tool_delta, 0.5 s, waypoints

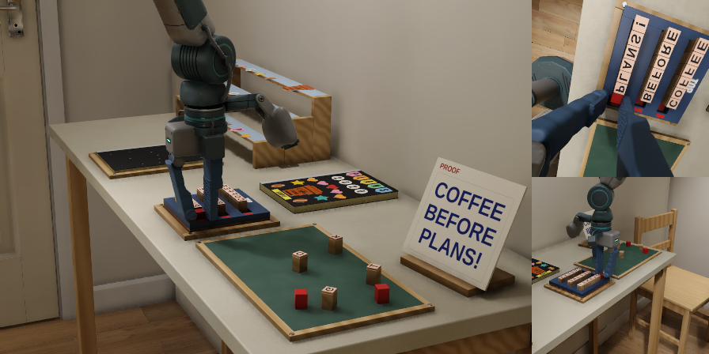R -94 474 1333, 0 100 0, 91 0 41, 21. Camera 502, 0 30 95, 100 0 0

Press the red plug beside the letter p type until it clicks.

R500501481500499500500
